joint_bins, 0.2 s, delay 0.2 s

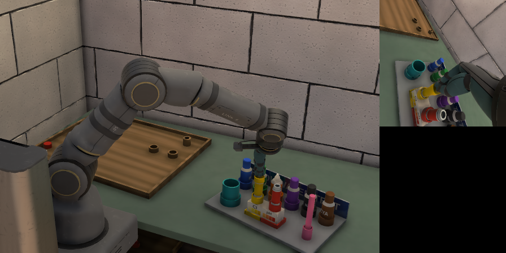R joints 68 31 13 87 35 58 -96, 394 -334 1002, 1 -1 -100, 94 35 0, 0, tips 12 36 103, 19 40 105, 4 42 104. Torso joints 578. Base. Camera -744 -634 1692, 82 36 -44, 41 -91 2

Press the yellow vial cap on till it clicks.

128 125 128 127 128 131 130 0 128 128 128 128 128 128 128 128 128 128 128 128 128
